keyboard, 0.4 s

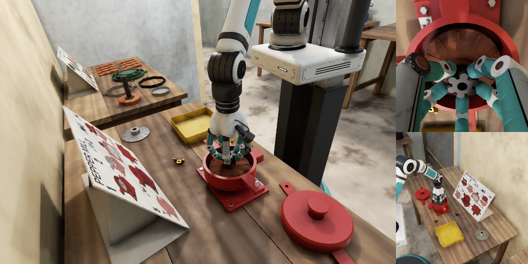R 49 410 502, 0 100 0, -85 0 53, 34, tips 0 -25 145, 22 -7 145, 15 19 145, -15 21 146, -24 -8 146. Camera 517, -5 54 84, 99 10 0

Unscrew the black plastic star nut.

> q45 x16 thumb 0 7 -6 index -9 3 -10 middle -6 -7 -10 ring 5 -8 -10 little 9 3 -10
